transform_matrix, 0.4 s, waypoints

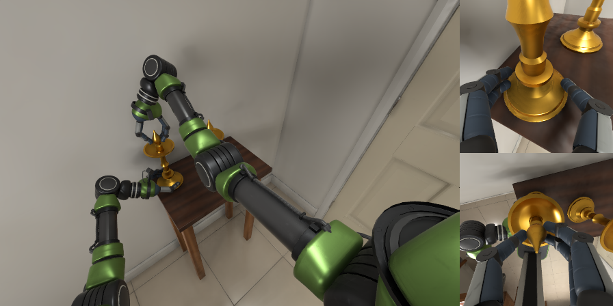R 726 23 1048, 0 -1 -100, 19 -98 1, 25, tips 0 -23 146, 12 20 148, -12 19 147. L 720 28 829, 59 -66 -46, -78 -62 -11, 80, tips 0 49 145, 12 -46 147, -12 -49 146. Base. Camera 112 -29 1478, 69 -26 -67, -36 -93 0
right matrix: 0.982 0.189 -0.001 0.726 0.189 -0.982 -0.005 0.023 -0.002 0.005 -1.000 1.048; gripper: 0.025; thumb: 0.000 -0.023 0.146; index: 0.012 0.020 0.148; middle: -0.012 0.019 0.147
left matrix: 0.210 -0.778 0.592 0.720 -0.424 -0.618 -0.662 0.028 0.881 -0.112 -0.460 0.829; gripper: 0.080; thumb: 0.000 0.049 0.145; index: 0.012 -0.046 0.147; middle: -0.012 -0.049 0.146
base: 0.000 0.000 0.000

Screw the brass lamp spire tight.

right matrix: 0.815 -0.580 -0.001 0.727 -0.580 -0.815 -0.001 0.024 -0.001 0.001 -1.000 1.047; gripper: 0.009; thumb: 0.000 -0.012 0.141; index: 0.012 0.009 0.143; middle: -0.012 0.010 0.143
left matrix: 0.216 -0.778 0.591 0.719 -0.429 -0.619 -0.658 0.028 0.877 -0.111 -0.467 0.824; gripper: 0.078; thumb: 0.000 0.049 0.146; middle: -0.012 -0.047 0.147
